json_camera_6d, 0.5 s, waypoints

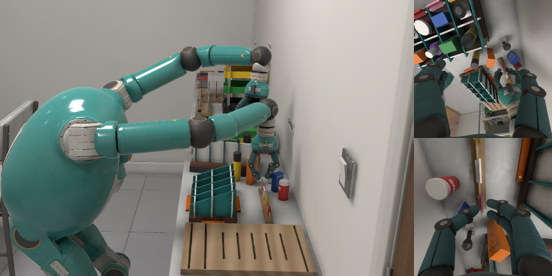R 192 126 1775, -3 94 33, -100 -3 -1, 13, tips 0 -16 146, 12 14 147, -12 14 147. L 169 -62 1866, -11 98 18, 86 18 -48, 126, tips 0 75 145, 12 -74 147, -12 -74 146. Base. Camera 754, 2 -94 -33
{"right": {"position": [0.192, 0.126, 1.775], "rotation": [0.001, 0.326, -0.945, -1.000, -0.028, -0.010], "gripper": 0.013, "thumb": [0.000, -0.016, 0.146], "index": [0.012, 0.014, 0.147], "middle": [-0.012, 0.014, 0.147]}, "left": {"position": [0.169, -0.062, 1.866], "rotation": [0.503, -0.101, 0.858, 0.858, 0.180, -0.482], "gripper": 0.126, "thumb": [0.000, 0.075, 0.145], "index": [0.012, -0.074, 0.147], "middle": [-0.012, -0.074, 0.146]}, "base": [0.000, 0.000, 0.000]}

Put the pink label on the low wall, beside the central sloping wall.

{"right": {"position": [0.193, 0.145, 1.782], "rotation": [-0.010, 0.331, -0.944, -1.000, -0.023, 0.003], "gripper": 0.013, "thumb": [0.000, -0.015, 0.146], "index": [0.012, 0.014, 0.147], "middle": [-0.012, 0.014, 0.147]}, "left": {"position": [0.169, -0.062, 1.866], "rotation": [0.503, -0.101, 0.858, 0.858, 0.180, -0.482], "gripper": 0.126, "thumb": [0.000, 0.075, 0.145], "index": [0.012, -0.074, 0.146], "middle": [-0.012, -0.074, 0.147]}, "base": [0.000, 0.000, 0.000]}
